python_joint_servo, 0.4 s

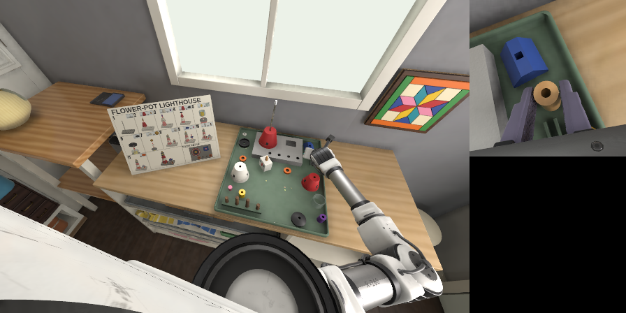R joints 68 68 -99 94 -145 48 48, 880 -166 37, 70 -7 -71, -8 -100 2, 27. Torso joints 672. Base. Camera 242 24 697, 60 20 -78, 32 -95 0
arm.servo_j([1.185, 1.192, -1.733, 1.638, -2.534, 0.846, 0.835])
arm.gripper.move(0.027)
torso.move(0.672)
base.move(0.000, 0.000, 0.000)

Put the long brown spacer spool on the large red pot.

arm.servo_j([1.187, 1.207, -1.731, 1.650, -2.522, 0.854, 0.840])
arm.gripper.move(0.000)
